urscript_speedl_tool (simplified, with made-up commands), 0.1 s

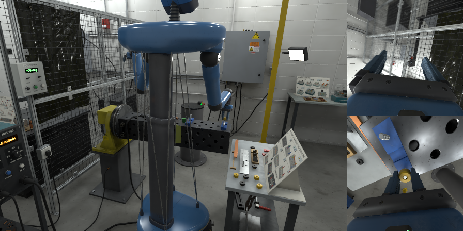R 448 581 1689, 0 100 0, -84 0 55, 31. L -400 121 1967, -42 42 80, -89 0 -46, 94. Base. Camera 791, 0 31 95, 100 -1 0

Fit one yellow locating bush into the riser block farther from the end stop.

right: speedl(in_tool([0.001, -0.010, 0.024, 0.00, 0.00, 0.00]), a=5)
right: rq_move(254)
left: speedl(in_tool([0.000, 0.000, 0.000, 0.00, 0.00, 0.00]), a=5)
left: rq_move(0)
set_base([0.000, 0.000, 0.00])
